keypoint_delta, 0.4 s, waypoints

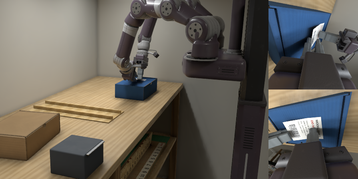R 39 359 1782, -10 95 -29, 33 31 89, 0. L 7 345 1699, 29 55 79, 18 -84 51, 15. Base. Camera 447, 0 23 97, 100 -2 0

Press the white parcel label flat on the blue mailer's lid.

R500501499500500500500500500 L486472463502487508497511493 B500500500
